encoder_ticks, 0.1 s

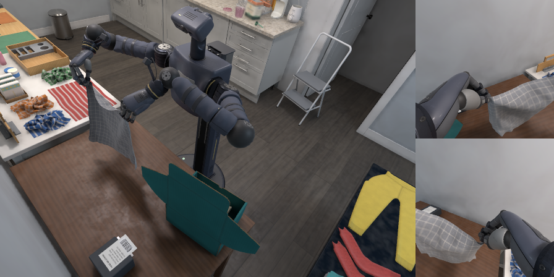R joints 86 63 -53 119 81 -74 59, 511 -188 417, 12 43 -89, 98 7 17, 0, tips 15 46 124, 22 51 126, 5 51 125, -13 47 122, -28 50 110. L joints 111 51 -77 124 75 -75 88, 490 97 432, 18 -41 -89, -98 -6 -17, 0, tips 13 -46 124, 21 -52 126, 4 -48 126, -12 -47 122, -28 -49 109. Torso joints 705. Base. Camera 810 781 1057, -54 -45 -71, -72 69 11
3028,2762,1449,3399,2974,1210,2717,0,15,46,124,22,51,126,5,51,125,-13,47,122,-28,50,110,3315,2631,1168,3459,2904,1189,3050,0,13,-46,124,21,-52,126,4,-48,126,-12,-47,122,-28,-49,109,705,0,0,2048

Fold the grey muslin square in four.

3028,2762,1449,3399,2974,1209,2717,1,19,72,111,19,33,118,5,43,121,-13,47,122,-28,49,109,3315,2631,1168,3459,2904,1189,3050,0,18,-74,110,19,-32,117,5,-39,121,-12,-48,122,-28,-50,109,705,0,0,2048
